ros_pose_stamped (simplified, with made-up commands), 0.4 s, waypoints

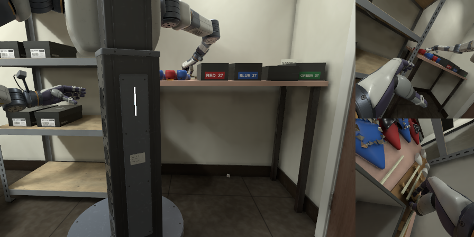R 589 -636 840, 38 -22 -90, 50 86 0, 7, tips 15 31 124, 15 64 125, 7 43 68, -10 40 61, -21 39 55. L 237 123 764, -29 -93 -24, -87 36 -34, 96, tips 15 12 123, 21 -106 124, 4 -106 125, -13 -107 122, -28 -104 102. Base. Camera -729 169 854, 86 -47 -21, -48 -88 0
right_pose: {position: {x: 0.5891, y: -0.6355, z: 0.8405}, orientation: {x: 0.254, y: 0.941, z: -0.058, w: 0.216}}
right_gripper: {position: 0.0074}
right_thumb: {thumb_x: 0.0150, thumb_y: 0.0309, thumb_z: 0.1239}
right_index: {index_x: 0.0152, index_y: 0.0638, index_z: 0.1247}
right_middle: {middle_x: 0.0066, middle_y: 0.0429, middle_z: 0.0680}
right_ring: {ring_x: -0.0098, ring_y: 0.0398, ring_z: 0.0611}
right_little: {little_x: -0.0214, little_y: 0.0388, little_z: 0.0550}
left_pose: {position: {x: 0.2369, y: 0.1225, z: 0.7641}, orientation: {x: 0.346, y: -0.707, z: 0.446, w: 0.426}}
left_gripper: {position: 0.0960}
left_thumb: {thumb_x: 0.0151, thumb_y: 0.0120, thumb_z: 0.1231}
left_index: {index_x: 0.0211, index_y: -0.1057, index_z: 0.1242}
left_middle: {middle_x: 0.0040, middle_y: -0.1062, middle_z: 0.1253}
left_ring: {ring_x: -0.0125, ring_y: -0.1069, ring_z: 0.1215}
left_little: {little_x: -0.0281, little_y: -0.1044, little_z: 0.1022}
base: {forward: 0.0000, left: 0.0000, turn_left: 0.000}

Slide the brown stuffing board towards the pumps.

right_pose: {position: {x: 0.5890, y: -0.6357, z: 0.8665}, orientation: {x: 0.261, y: 0.939, z: -0.059, w: 0.218}}
right_gripper: {position: 0.0080}
right_thumb: {thumb_x: 0.0147, thumb_y: 0.0303, thumb_z: 0.1240}
right_index: {index_x: 0.0153, index_y: 0.0632, index_z: 0.1250}
right_middle: {middle_x: 0.0066, middle_y: 0.0431, middle_z: 0.0718}
right_ring: {ring_x: -0.0098, ring_y: 0.0408, ring_z: 0.0651}
right_little: {little_x: -0.0214, little_y: 0.0395, little_z: 0.0592}
left_pose: {position: {x: 0.2369, y: 0.1224, z: 0.7641}, orientation: {x: 0.346, y: -0.706, z: 0.445, w: 0.428}}
base: {forward: 0.0001, left: -0.0001, turn_left: 0.000}
